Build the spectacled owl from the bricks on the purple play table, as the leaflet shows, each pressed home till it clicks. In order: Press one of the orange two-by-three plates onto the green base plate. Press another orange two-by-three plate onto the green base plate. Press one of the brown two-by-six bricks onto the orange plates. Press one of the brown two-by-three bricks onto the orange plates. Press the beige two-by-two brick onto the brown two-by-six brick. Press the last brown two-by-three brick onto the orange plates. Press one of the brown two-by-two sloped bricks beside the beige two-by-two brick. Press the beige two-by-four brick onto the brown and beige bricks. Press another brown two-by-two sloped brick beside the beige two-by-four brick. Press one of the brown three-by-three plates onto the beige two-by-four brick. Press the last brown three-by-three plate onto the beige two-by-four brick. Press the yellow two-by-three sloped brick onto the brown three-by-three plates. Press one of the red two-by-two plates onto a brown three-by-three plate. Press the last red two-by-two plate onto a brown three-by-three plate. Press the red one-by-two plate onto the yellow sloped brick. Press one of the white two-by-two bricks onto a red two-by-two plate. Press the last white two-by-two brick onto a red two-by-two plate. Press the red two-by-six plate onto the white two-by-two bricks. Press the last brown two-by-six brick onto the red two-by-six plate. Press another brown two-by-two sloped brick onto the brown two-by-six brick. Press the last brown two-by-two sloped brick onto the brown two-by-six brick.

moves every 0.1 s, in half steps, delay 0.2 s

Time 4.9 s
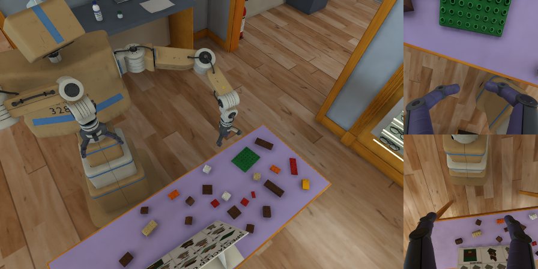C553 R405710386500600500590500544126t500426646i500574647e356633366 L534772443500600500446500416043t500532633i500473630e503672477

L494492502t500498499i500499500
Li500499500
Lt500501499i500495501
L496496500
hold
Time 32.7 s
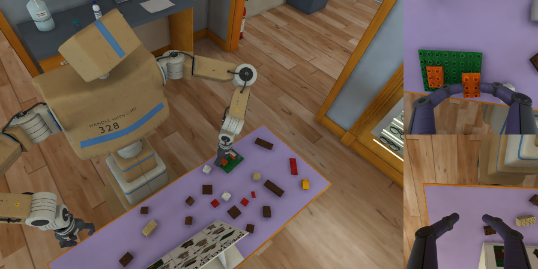C553 R392749312500600500580500560043t500470646i500530647e345652307 L532777413499600500432500426025t500522631i500481631e546671453

L498500501499500498500t500486492i500521488
L498498501
Lt500485491i500523486
hold
hold
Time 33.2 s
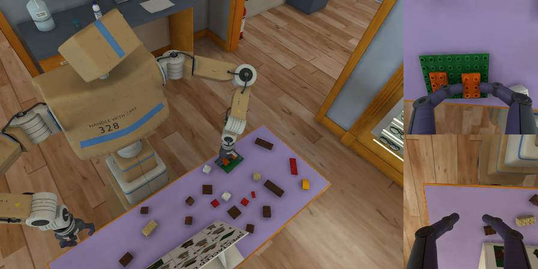C553 R392749311500600500580500560043t500470646i500530647e345652307 L534779415500600500429500430025t500522631i500481631e545672453

Lt500483490i500524485
Li500525484
L496496500
Lt500482489i500526483
hold
Lt500481488i500528482
hold
Lt500480487i500529480
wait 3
L500502500500502500500
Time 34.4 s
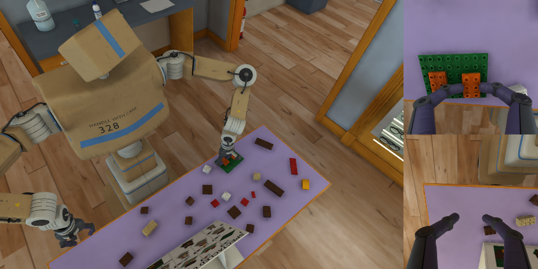C553 R392749311500600500580500560043t500470646i500530647e345652307 L534779414500600500429500430025t500522631i500481631e545672453

L500504500
L500506500500502500500
L500506500
L498506501
L498506501
L498514501
